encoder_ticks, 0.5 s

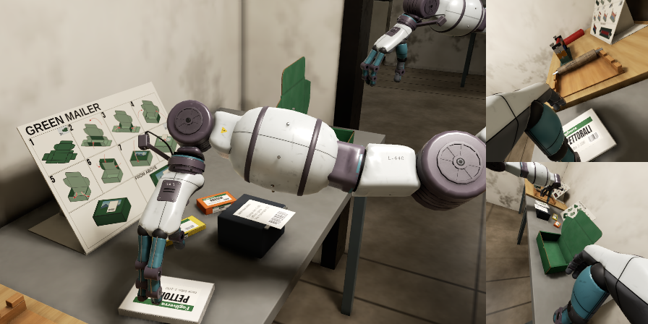R joints 82 72 -48 125 82 -66 4, 609 -259 224, 2 -1 -100, 71 71 0, 80, tips 21 8 153, 29 109 155, 6 108 154. L joints 87 37 -27 47 5 -98 85, 859 699 86, 1 1 -100, 16 -99 0, 119, tips 21 16 151, 29 -132 153, 6 -133 154. Torso joints 432. Base. Camera 477 1266 596, 34 -84 -42, -93 -38 0
2984,2863,1505,3475,2983,1298,2097,80,21,8,153,29,109,155,6,108,154,3032,2473,1739,2581,2107,938,3011,119,21,16,151,29,-132,153,6,-133,154,432,0,0,2048

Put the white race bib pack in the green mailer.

2984,2863,1505,3475,2984,1299,2097,80,21,9,153,29,109,155,6,109,154,3016,2453,1742,2540,2097,975,3037,119,21,16,151,29,-132,153,6,-132,154,432,0,0,2048
